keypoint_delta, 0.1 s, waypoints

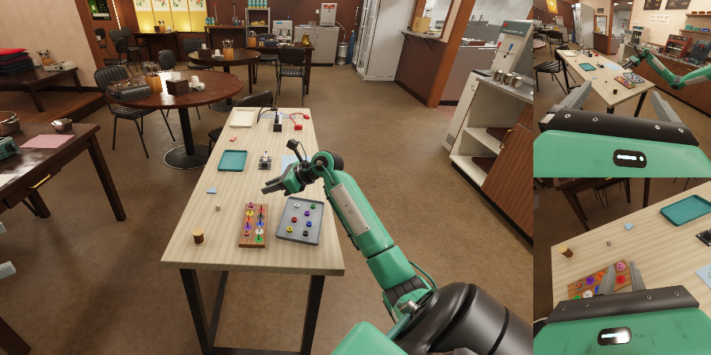R 4 492 687, -77 57 30, 36 -1 93, 27. L -441 345 306, 72 7 69, 70 1 -72, 110. Camera 598, 0 55 83, 100 0 0

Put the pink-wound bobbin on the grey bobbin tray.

R483511503500499500500499500 L499500499500501501500500501
